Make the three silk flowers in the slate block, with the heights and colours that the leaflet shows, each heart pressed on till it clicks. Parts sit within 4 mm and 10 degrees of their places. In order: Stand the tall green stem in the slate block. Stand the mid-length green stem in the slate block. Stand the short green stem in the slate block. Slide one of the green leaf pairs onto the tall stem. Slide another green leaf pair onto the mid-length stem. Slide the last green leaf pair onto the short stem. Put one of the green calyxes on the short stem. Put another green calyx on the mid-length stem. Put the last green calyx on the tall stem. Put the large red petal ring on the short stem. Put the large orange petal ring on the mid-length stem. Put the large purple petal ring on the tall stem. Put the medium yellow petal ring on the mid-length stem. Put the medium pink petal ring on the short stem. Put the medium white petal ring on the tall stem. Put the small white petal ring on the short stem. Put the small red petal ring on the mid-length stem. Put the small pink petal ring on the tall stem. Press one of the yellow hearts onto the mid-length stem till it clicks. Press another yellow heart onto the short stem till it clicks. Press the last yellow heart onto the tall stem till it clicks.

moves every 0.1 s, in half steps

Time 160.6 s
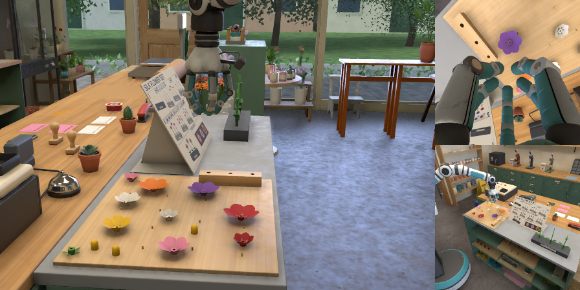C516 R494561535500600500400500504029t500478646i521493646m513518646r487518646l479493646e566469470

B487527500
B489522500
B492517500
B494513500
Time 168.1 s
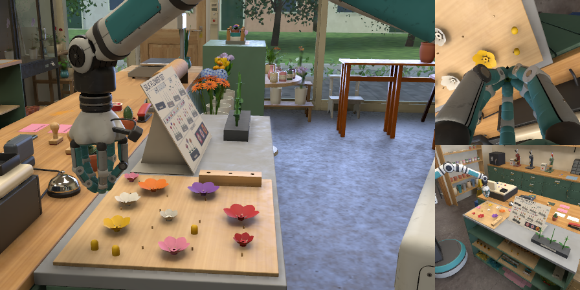C516 R446583471500600500400500498009t500488647i512496648m507510647r493510647l488496647e521480417

R597428561498536499500
R599432562498538499500
R602436565500538497500
R602440565501538498500
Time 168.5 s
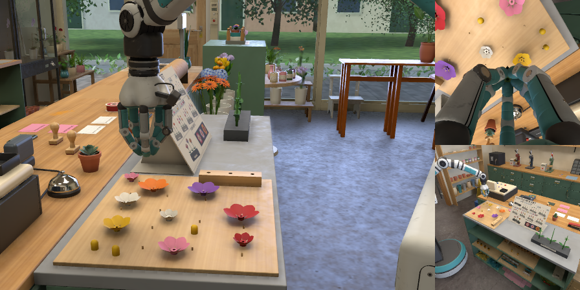C516 R467569485500600500404500526009t500488647i512496648m508510647r493510647l488496647e534466421

R603444566500536500500
R603446566500536500500
R605450567498534499500
R605454565500530497500
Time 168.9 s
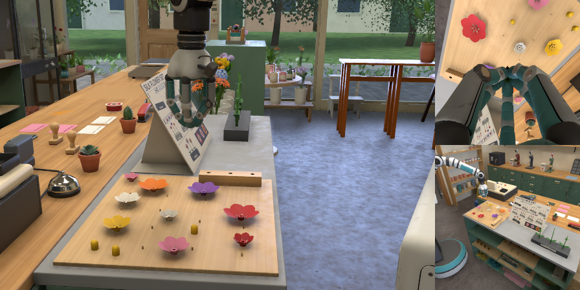C516 R489558499499600500414500551009t500488647i512496648m508510647r493510647l488496647e546458424

R602460562501524498500
R591468556501518498500
R568480543500512500500
R543492527500508500500
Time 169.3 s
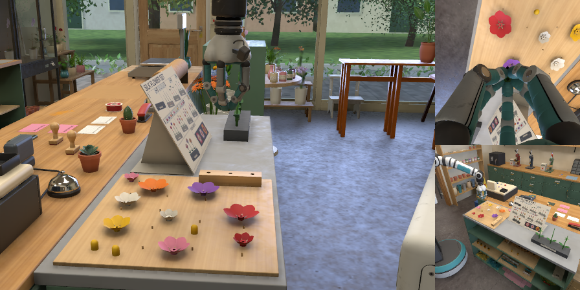C516 R506552510499600500421500561009t500488647i512496648m508510647r493510647l488496647e555456427

R520498511
hold
hold
Ri490501495m494492495r505492495
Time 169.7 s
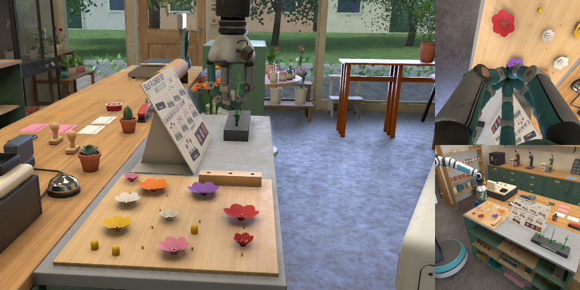C516 R508552511500600500421500562009t500488647i512496648m508510647r493510647l488496647e556456427

hold
hold
R500498497
hold
hold
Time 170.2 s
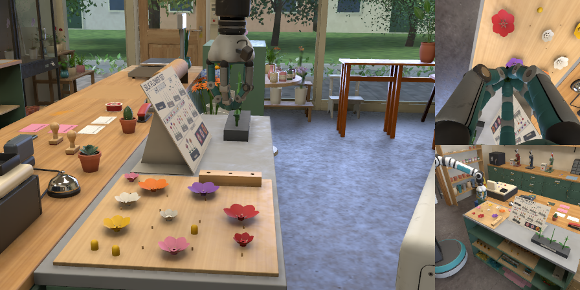C516 R508552511500600500421500561009t500488647i512496648m507510647r493510647l488496647e556456427

R503498497
hold
B499497501
B497489502
B494478504
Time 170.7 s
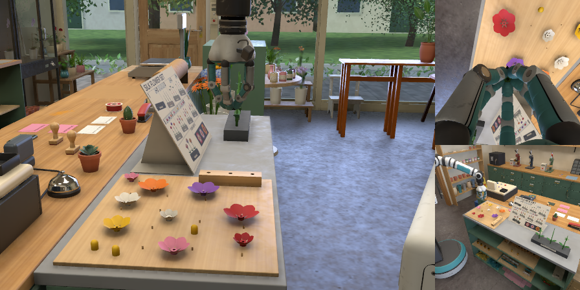C516 R509552512500600500421500561009t500488647i512496648m507510647r493510647l488496647e557456428

B490466505
B488457507
B486451508
B486449508
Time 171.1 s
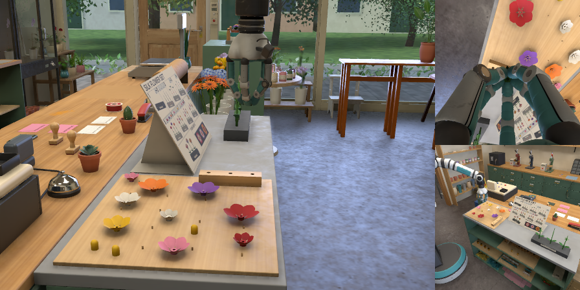C516 R520552525500600500420500559009t500488647i512496648m507510647r493510647l488496647e569456441

B486449508
B486453508
B488459507
B491467505
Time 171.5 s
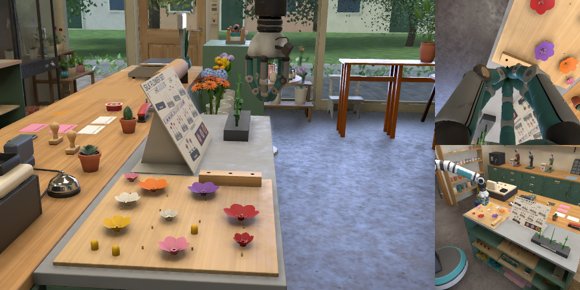C516 R530552537500600500418500558009t500488647i512496648m507510647r493510647l488496647e582456455

B494477504
B497489502
B500496501
B502495501
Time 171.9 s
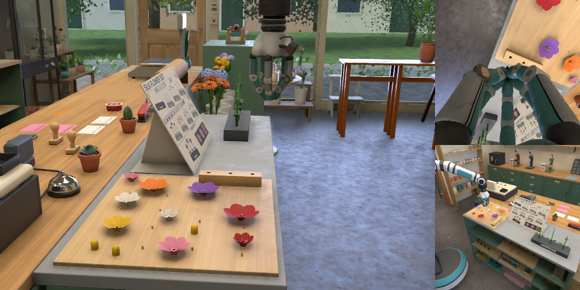C516 R533552540500600500418500557009t500488647i512496648m507510647r493510647l488496647e585456459

B504488502
B506481502
B507475503
B509470504
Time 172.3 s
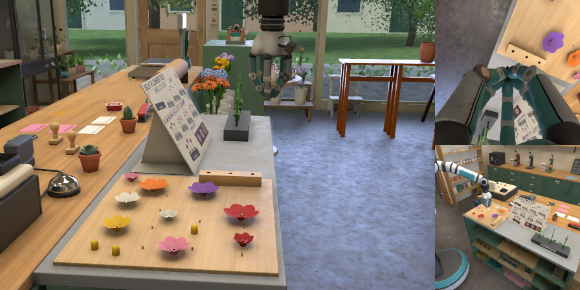C516 R533552549500600500418500557009t500488647i512496648m507510647r493510647l488496647e586456467

B511465506
B513461506
B514456506
B515451507
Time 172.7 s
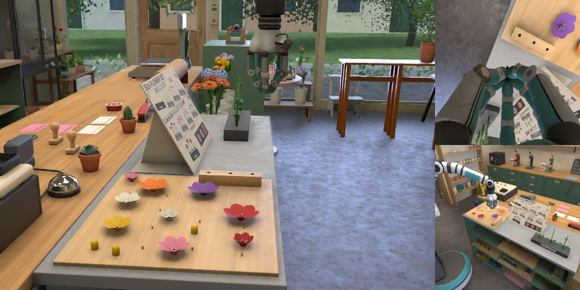C516 R533552565500600500416500555009t500488647i512496648m507510647r493510647l488496647e588456484

B517447508
B518444508
B519440509
Ri491501496m494493495l510502495 B520437510
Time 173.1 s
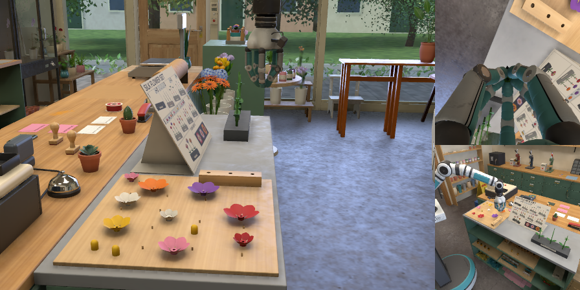C516 R532552589500600500415500553009t500488647i512496648m507510647r493510647l488496647e589456508

B521435510
B521433509
B522431510
B522430510
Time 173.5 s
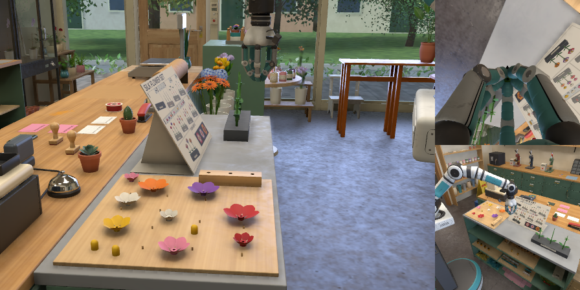C516 R531552616500600500413500550009t500488647i512496648m507510647r493510647l488496647e590456536

B523430510
B523430510
B523430511
B522431510
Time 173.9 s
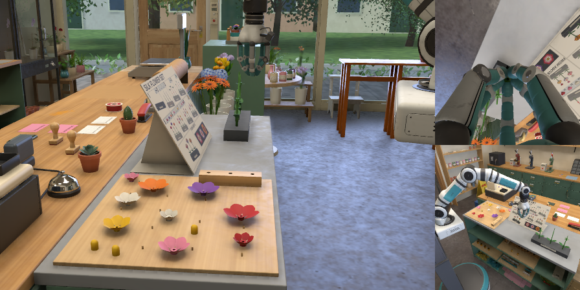C516 R529552642500600500412500548009t500488647i512496648m507510647r493510647l488496647e590456567

B521432510
B521434510
B520436510
B519438509
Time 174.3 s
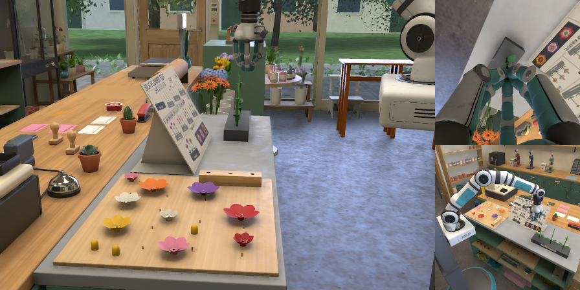C516 R526552671500600500411500545009t500488647i512496648m507510647r493510647l488496647e590456595

B519441508
B518445508
B516450507
B514454507
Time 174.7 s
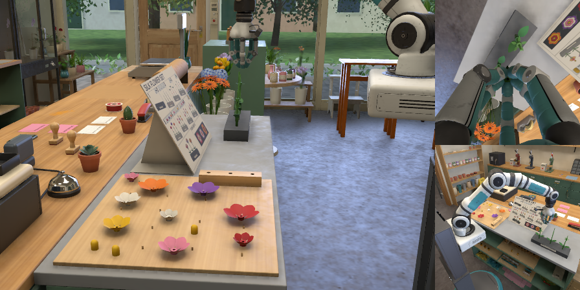C516 R523552693500600500410500543009t500488647i512496648m507510647r493510647l488496647e589456619

B513458506
B512462506
B510468505
B508473504
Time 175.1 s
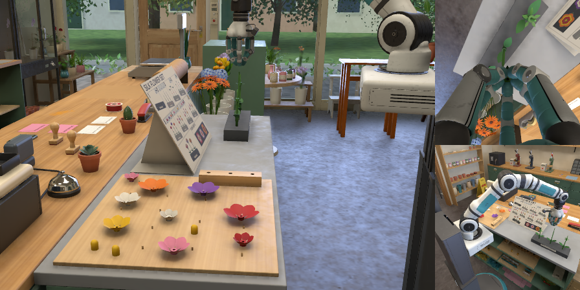C516 R521552708500600500409500541009t500488647i512496648m507510647r493510647l488496647e588456636

B507479503
B505484502
B503490501
hold
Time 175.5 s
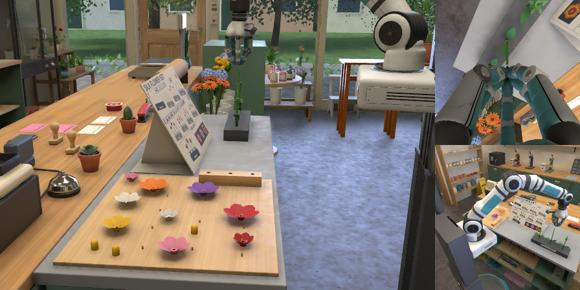C516 R520552713500600500409500541009t500488647i512496648m507510647r493510647l488496647e587456643

hold
hold
R504504495500498500500
R507512495500494500500
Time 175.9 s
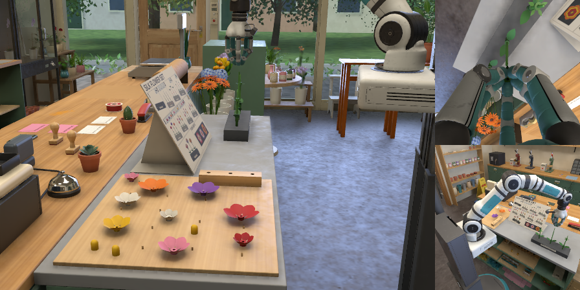C516 R520553712500600500408500540009t500488647i512496648m507510647r493510647l488496647e587456643

R506516492500492500500
R506518492500494500500
R504516495
R503514497500498500500
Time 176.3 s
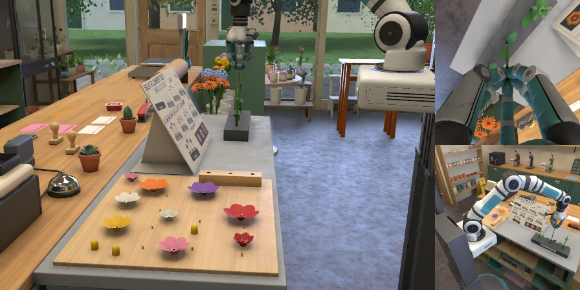C516 R521557711500600500407500536009t500488647i512496648m507510647r493510647l488496647e587456643

R501512498
R501514498
R501516498
R501520498
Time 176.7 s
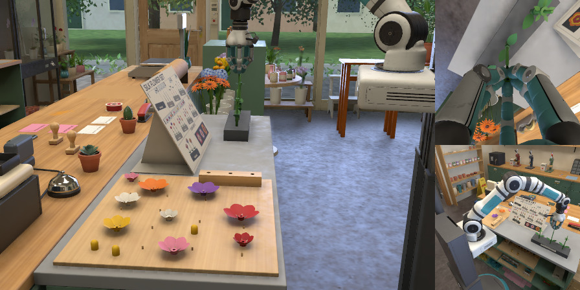C516 R521561711500600500407500536009t500488647i512496648m507510647r493510647l488496647e586457644

R501526498
R501530498
R503528500
R503524500
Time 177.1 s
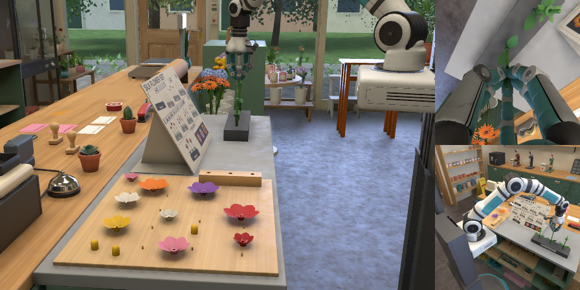C516 R521567712500600500407500536009t500488647i512496648m507510647r493510647l488496647e585459645

R503516497
R503510497
hold
hold
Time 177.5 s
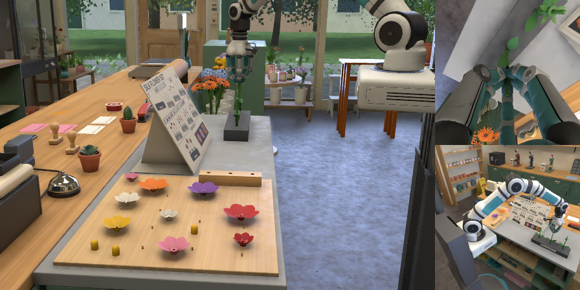C516 R521569711500600500407500536009t500488647i512496648m507510647r493510647l488496647e584460646

hold
R501498498
Rt500505497i493500496m496495496r504494496l507502496
Rt500502499i498500499m499498499r501498499l502501499
Rt500499500i501500500m500501500r500501500l499500500
Rm500501500r499501500
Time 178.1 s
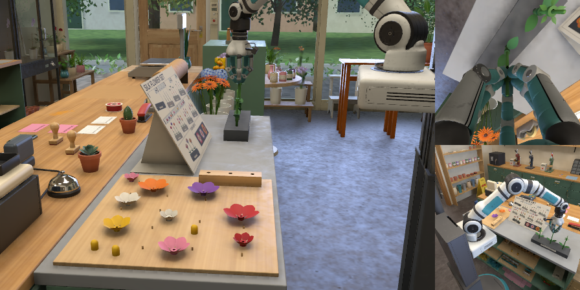C516 R521569711500600500407500536011t500487647i513496648m508511647r492511647l487496648e584460646

Rt500499500i501500500m500501500l499500500
Rm501501500r499501500
Rt500497500i503499500m502502500r498502500l497499500
Rt500494499i508497499m504505499r497505499l494498499
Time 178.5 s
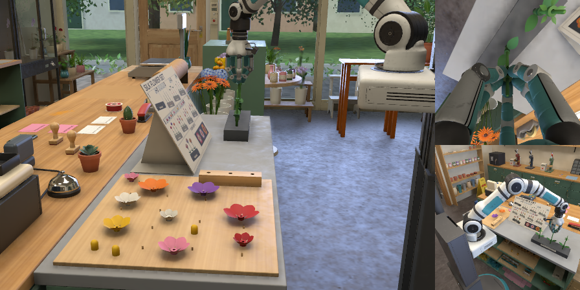C516 R521569711500600500407500536014t500485647i514496648m509512647r491512647l486495648e584460646

Rt500492500i509497499m504506500r496506500l492497499
Ri506498499m503505499l494498499
Rt500497500m502503500r498503500l497499500
hold
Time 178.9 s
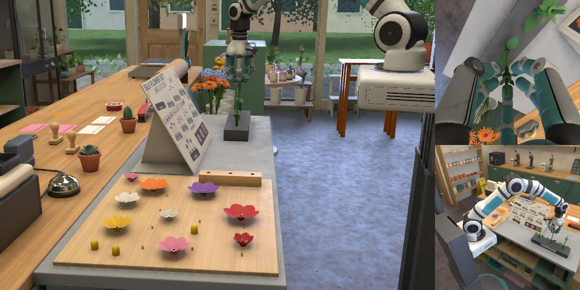C516 R521569711500600500407500536028t500478647i521493647m513518647r487517647l479493646e584460646

hold
hold
R503476500t500499500i501500500m501501500r499501500l499500500
R503454500t500495500i504499500m503504500r497504500l495499500
R501438498t500492500i508498500m505507500r495507500l492497500
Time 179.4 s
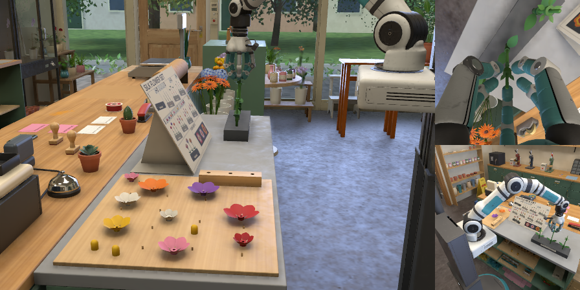C516 R521565712500600500407500536031t500476647i522493647m514519647r486519646l478493647e585458645

R502438494t500489500i510497500m506509500r494509500l490496500
R501452480500498500500t500489500i511496500m507509500r493510500l489496500
R500472459500494500500t500489500i511496500m507510500r493510500l489496500
R499490422500490500500t500489500i512496500m507510500r493510500l488496500
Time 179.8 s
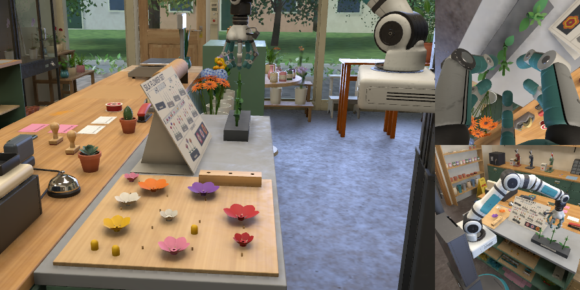C516 R521555707500600500406500534056t500463647i534489647m521529646r479529646l466489647e588453640

R497500392500486500500t500489500i512496500m507510500r493510500l488496500
R499510375500482500500t500488500i512496500m507510500r493510500l488496500
R498514372500478500500
R497518371500476500500
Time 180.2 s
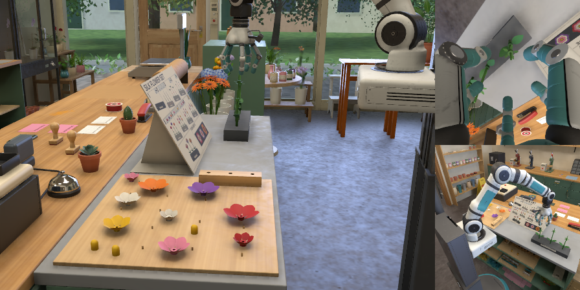C516 R520557682500600501402500521084t500450647i547485647m529540647r471540646l453484647e591445628

R497520371498474499500m502502500r498502500
R498524372497470500500l499500500
R500524373497468500500
R500524373498468499500
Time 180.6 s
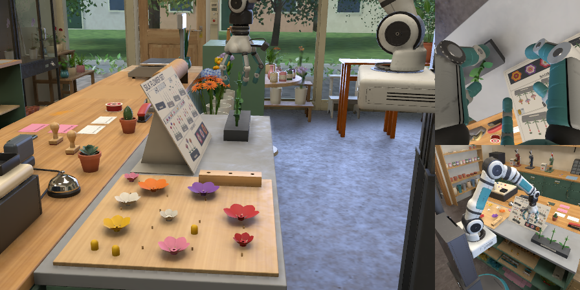C516 R519562654500600500400500500088t500448647i549484647m530542647r470542646l451484647e593440616

R498526372500466500500
R497526374499464502500
R497526374497464500500
R499526375497464500500
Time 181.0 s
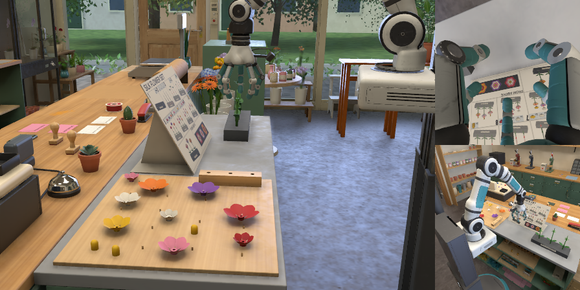C516 R518568626500600501404500473088t500448647i549484647m530542647r469542646l451484647e592439607

R499528375497462500500
R499530375499462502500
R497530374500462500500
R499530375498462499500
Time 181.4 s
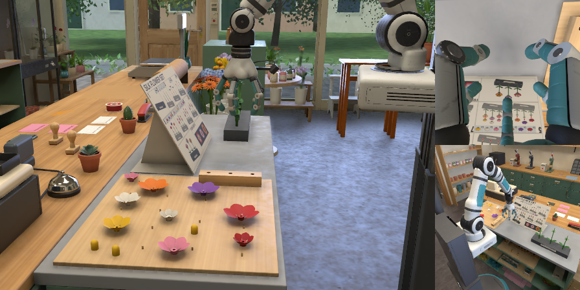C516 R517575598500600501415501447088t500448647i549484647m530542647r469542646l451484647e589440598

R497528377497462500500
R497530377497464500500
R497530377497464500500
R497532377497464500500
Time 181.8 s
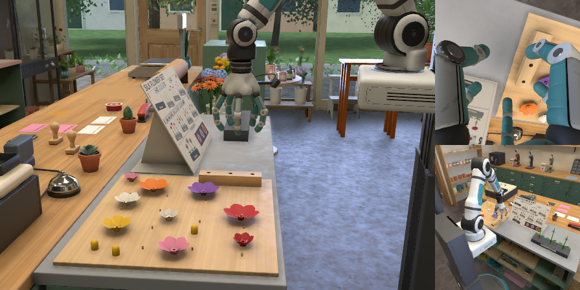C516 R516582571500600501433501426088t500448647i549484647m530542647r469542646l451484647e583444586

R496532375499466502500
R497532377499468502500
R497532377497468500500
R497534377497470500500
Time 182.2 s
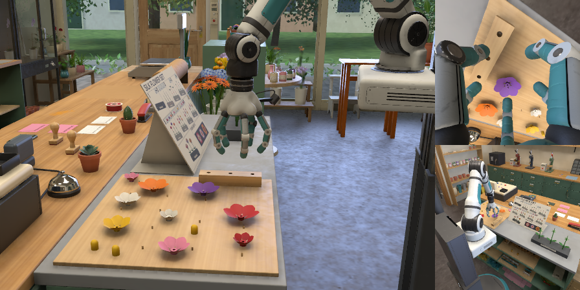C516 R515589544500600501454501411088t500448647i549484647m530542647r469542646l451484647e578451573

R497534377499472502500
R497534377499476502500
R496536378497478500500
R498536385497482500500
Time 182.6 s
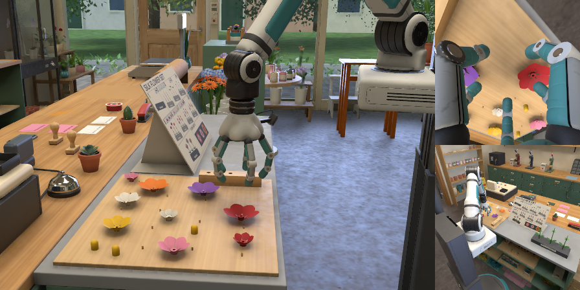C516 R514598516500600501471501404088t500448647i549484647m530542647r469542646l451484647e574463558

R498534398500486500500
R499528425499490502500
R500522456497494500500
R500510482
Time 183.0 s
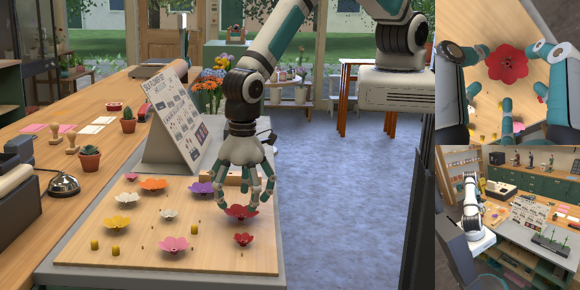C516 R514604499500600501479501402088t500448647i549484647m530542647r469542646l451484647e572473548

hold
hold
hold
hold
hold
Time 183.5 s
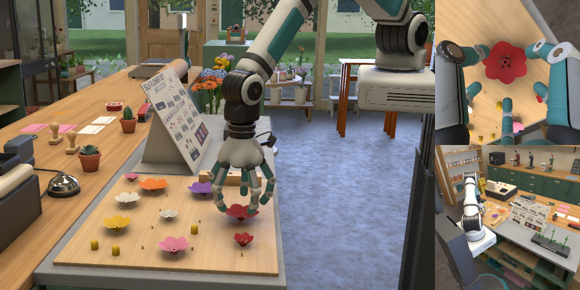C516 R513605498500600500479500402088t500448647i549484647m530542647r469542646l451484647e572474548

R503496505
R502496507
hold
hold
hold
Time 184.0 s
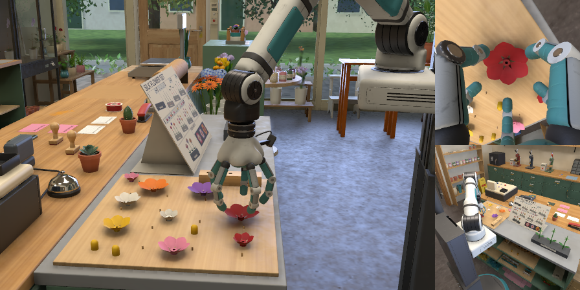C516 R513605499500600500479500402088t500448647i549484647m530542647r469542646l451484647e572474548

R505504504500498500500
R506510505
R506516508
R505520507
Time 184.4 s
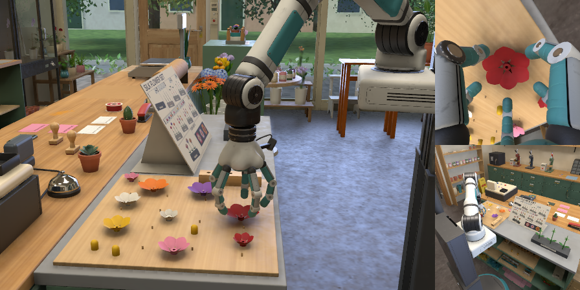C516 R514608500500600500480500402088t500448647i549484647m530542647r469542646l451484647e571474548

R505524504
R503528503
R502526501
R502520501499498502500
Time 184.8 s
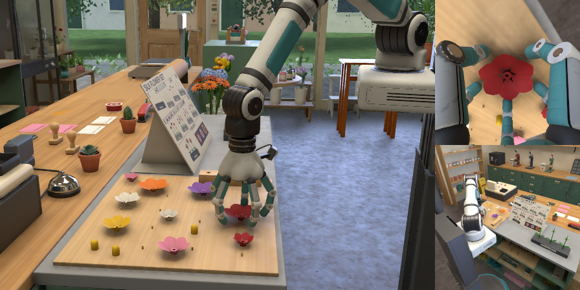C516 R514614500500600500480500402088t500448647i549484647m530542647r469542646l451484647e570478547

hold
R503502503
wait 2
Rt500504500i497501500m498497500r502497500l503501500
Rt500505500i495501500m497496500r503496500l505502500
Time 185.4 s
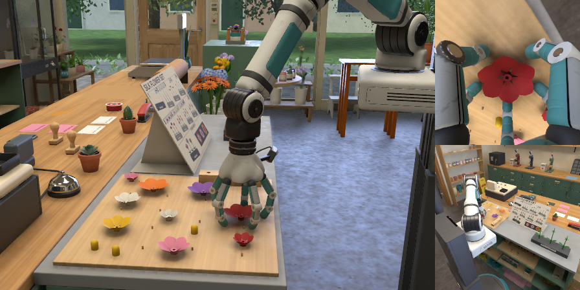C516 R514615500500600500481500402087t500449647i549484646m531542647r470542646l451484646e569479547

Rt500505500
Rt500505500i495501500m497496500r503496500
Rt500504500i495502500m497496500r503496500l505502500
R503500500
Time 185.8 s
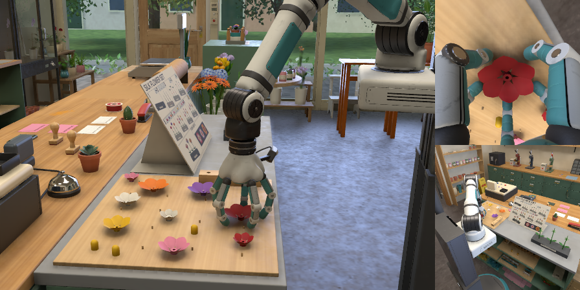C516 R514614500500600500481500402076t500455647i546485647m528538647r473537646l454485647e569479547

Ri495502500l505501500
Rt500504499i495502499m497496499r503496499l505502499
R503498503t500501500i497501500m499499500r501500500l503501500
R503494503i497501500r500501500l503501500
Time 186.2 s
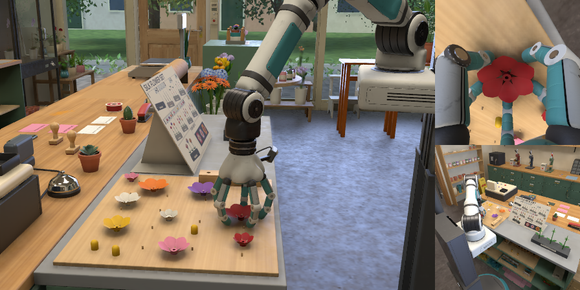C516 R514615500500600500481500402068t500458646i542486646m525534646r476534646l458486646e569479546

R502486501t500498500i498501500
R502476501i499500500l500500501
R503470503l499500500
R503468503
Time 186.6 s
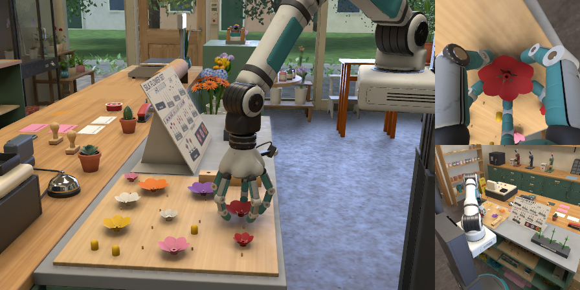C516 R514611500500600500481500402071t500456646i541486646m525535647r475535646l459487647e570476547

R502468501
R503474500
R503482500
R503490503
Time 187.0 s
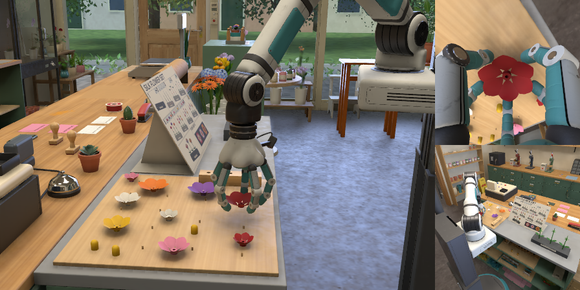C516 R514605500500600500481500402071t500456646i541486646m525535647r475535646l458487647e572473548

hold
hold
hold
R503488518500502500500
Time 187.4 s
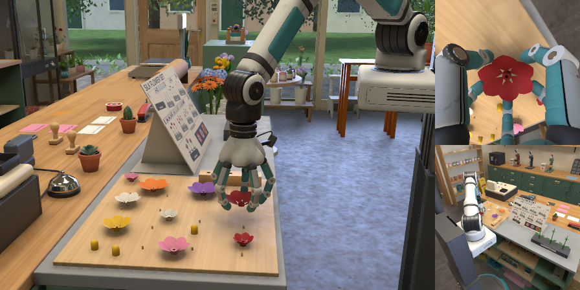C516 R514605500500600500481500402071t500456646i541486646m525535647r475535646l458487647e572473549

R502476542500506500500
R501464575500510500500
R502460602500514500500
R502460621500520500500
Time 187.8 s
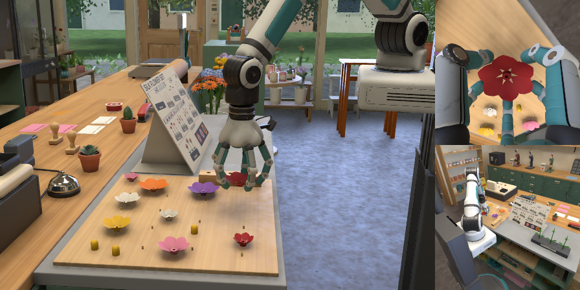C516 R514598518500600499472499404071t500456646i541486646m525535647r475535646l458487647e573464557

R503460626500522500500
R502462628502524501500
R502462628503528500500
R502464628501530498500
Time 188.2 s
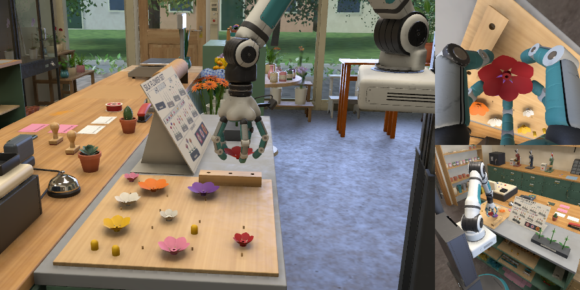C516 R514591542500600500456499410071t500456646i541486646m525535647r475535646l458487647e577452572

R502464628501532498500
R502464631503534500500
R502464631502534501500
R502466628500536500500
